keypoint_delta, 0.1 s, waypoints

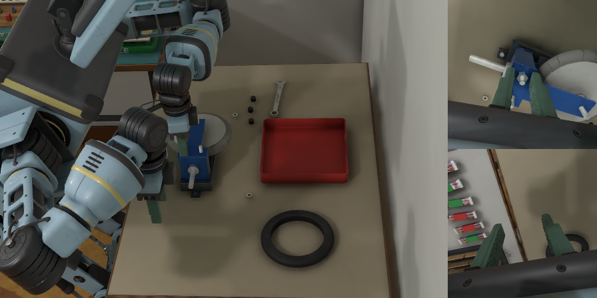R -227 1086 1064, -1 100 0, 9 0 100, 52. L -202 1197 1369, 0 100 0, -7 0 100, 22. Base. Camera 1322, -6 66 75, 100 9 0

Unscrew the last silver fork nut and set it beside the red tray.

R500500500500500501500500501 L501501500527500492471500509 B500500500
